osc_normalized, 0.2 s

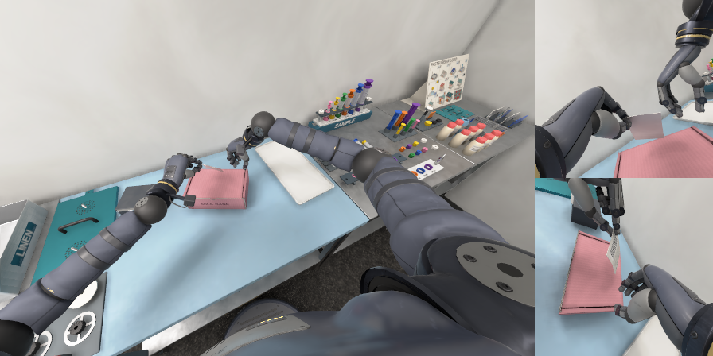R 613 -84 1017, -3 -2 -100, 73 69 -3, 25, tips 15 27 125, 21 67 126, 4 67 125, -12 67 122, -28 69 109. L 624 57 1058, 60 -49 -63, -65 16 -74, 0, tips 15 -40 124, 17 -51 125, 7 -45 63, -10 -43 56, -22 -42 51. Base. Head -19 50. Camera 123 -25 1507, 61 -21 -76, -33 -94 0

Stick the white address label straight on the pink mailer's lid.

[0.000, 0.000, 0.000, 0.000, 0.000, 0.000, 0.47, 0.000, 0.000, 0.000, 0.000, 0.000, 0.000, 0.000, 0.000, 0.000, 0.000, 0.000, 0.000, 0.000, 0.000, 0.000, 0.017, -0.012, -0.053, -0.203, -0.039, 0.075, 0.99, 0.006, -0.020, -0.012, 0.006, 0.020, -0.013, 0.000, 0.000, 0.000, 0.000, 0.000, 0.000, 0.000, 0.000, 0.000, 0.000, 0.000, 0.000, 0.000, 0.000]
